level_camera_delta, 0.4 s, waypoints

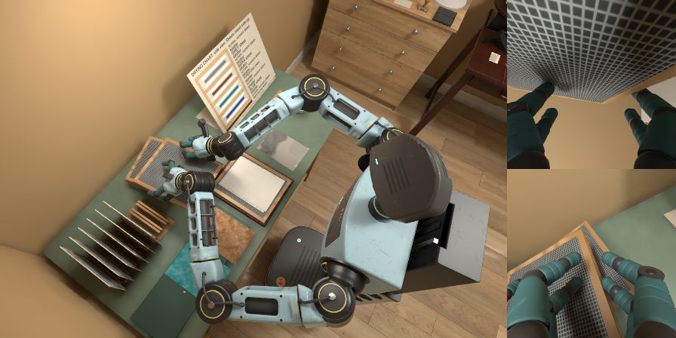R -196 885 537, -70 61 36, 66 38 64, 24, tips 18 -20 131, 19 20 131, -19 20 131, -19 -20 132. L -268 885 401, -66 67 33, -32 14 -94, 90, tips 18 53 131, 19 -53 131, -19 -53 131, -19 53 131. Base. Camera 1853, 3 89 45, 100 -4 0

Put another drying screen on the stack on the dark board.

R499500498500499500501t500500500i500500500m500488497r500500499 L502499502501499500486t499493501i500500500m500500500r500500500 B494494493
